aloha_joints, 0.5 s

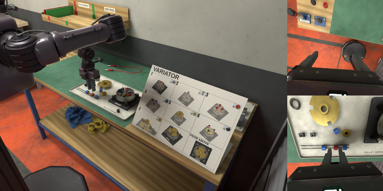R joints 98 27 -114 105 -69 2 -11, 428 -92 57, -1 0 -100, -4 -100 0, 22. L joints 8 129 -9 114 -74 36 113, 360 453 281, 0 0 -100, 0 -100 0, 110. Torso joints 716. Base. Camera -254 -843 661, 71 43 -56, 52 -86 0
[0.145, 2.256, -0.154, 1.981, -1.286, 0.624, 1.968, 1.00, 1.703, 0.478, -1.984, 1.841, -1.199, 0.028, -0.185, 0.20, 0.716, 0.000, 0.000, 0.000]

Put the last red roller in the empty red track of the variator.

[0.144, 2.255, -0.154, 1.981, -1.286, 0.624, 1.968, 1.00, 1.693, 0.487, -1.982, 1.845, -1.202, 0.008, -0.123, 0.20, 0.716, 0.000, 0.000, 0.000]
